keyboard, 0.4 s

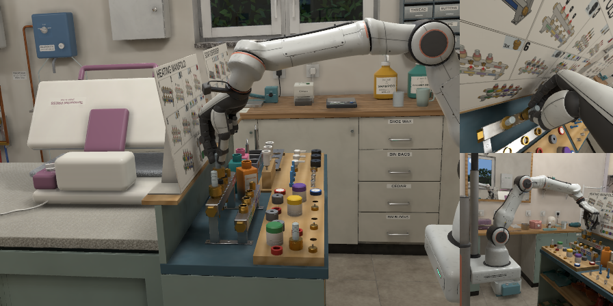R -52 368 1398, 0 100 0, -54 0 84, 6, tips 21 53 176, 34 78 178, 9 82 178, -14 61 80, -31 59 73. Base. Camera 1435, -1 25 97, 100 5 0

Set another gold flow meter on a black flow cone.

> f12 w1 i1 x6 middle 0 -1 -1
